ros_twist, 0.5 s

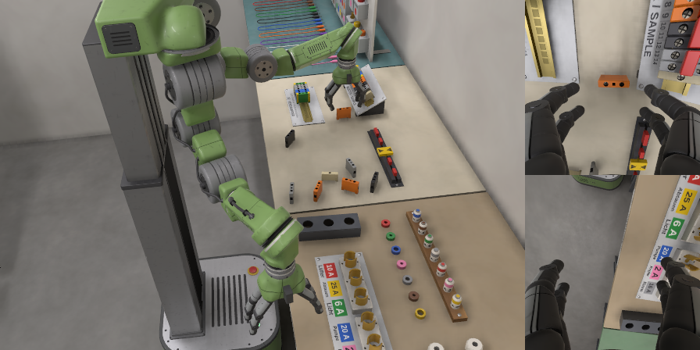R 221 -561 142, 0 0 -100, 98 22 0, 126, tips 18 -74 147, 18 74 147, -18 74 147, -18 -74 147. L 541 314 78, 0 1 -100, 100 3 0, 87, tips 18 50 147, 18 -53 147, -18 -49 147, -18 49 147. Base. Camera 189 -1174 1057, 2 76 -65, 99 -8 -7

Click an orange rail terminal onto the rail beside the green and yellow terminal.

right_twist: {linear: {x: 0.000, y: 0.000, z: 0.000}, angular: {x: 0.00, y: 0.00, z: 0.00}}
right_gripper: {position: 0.126}
right_thumb: {thumb_x: 0.000, thumb_y: 0.000, thumb_z: 0.000}
right_index: {index_x: 0.000, index_y: 0.000, index_z: 0.000}
right_middle: {middle_x: 0.000, middle_y: 0.000, middle_z: 0.000}
right_ring: {ring_x: 0.000, ring_y: 0.000, ring_z: 0.000}
left_twist: {linear: {x: 0.002, y: -0.004, z: -0.002}, angular: {x: 0.00, y: 0.00, z: 0.00}}
left_gripper: {position: 0.084}
left_thumb: {thumb_x: 0.000, thumb_y: 0.000, thumb_z: 0.000}
left_index: {index_x: 0.000, index_y: 0.005, index_z: 0.000}
left_middle: {middle_x: 0.000, middle_y: 0.000, middle_z: 0.000}
left_ring: {ring_x: 0.000, ring_y: 0.002, ring_z: -0.001}
cmd_vel: {linear: {x: 0.000, y: 0.000}, angular: {z: 0.000}}
